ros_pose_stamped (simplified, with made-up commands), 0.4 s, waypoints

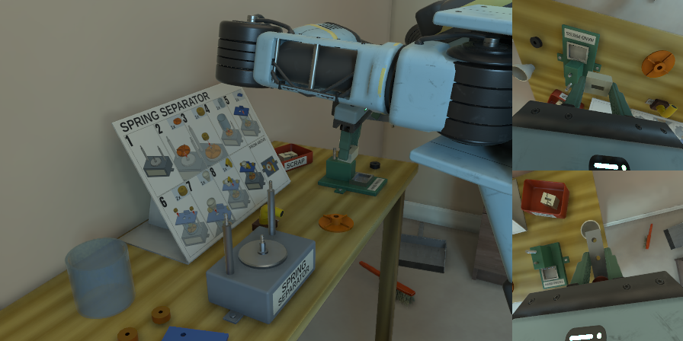R 509 -256 134, 46 12 -88, 26 -97 0, 25. L 432 -20 118, 19 -9 -98, -24 96 -14, 42. Base. Camera -155 798 493, 68 -62 -39, -69 -72 -4
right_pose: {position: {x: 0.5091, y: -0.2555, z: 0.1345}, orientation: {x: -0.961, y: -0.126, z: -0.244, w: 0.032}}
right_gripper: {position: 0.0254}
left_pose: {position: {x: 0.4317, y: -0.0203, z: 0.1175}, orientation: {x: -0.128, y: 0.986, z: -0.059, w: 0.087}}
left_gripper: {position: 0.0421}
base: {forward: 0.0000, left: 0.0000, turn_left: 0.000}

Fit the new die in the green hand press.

right_pose: {position: {x: 0.5087, y: -0.2556, z: 0.1347}, orientation: {x: -0.961, y: -0.126, z: -0.244, w: 0.032}}
right_gripper: {position: 0.0195}
left_pose: {position: {x: 0.4334, y: -0.0872, z: 0.0768}, orientation: {x: -0.136, y: 0.990, z: -0.004, w: 0.024}}
left_gripper: {position: 0.0382}
base: {forward: -0.0002, left: 0.0001, turn_left: 0.000}
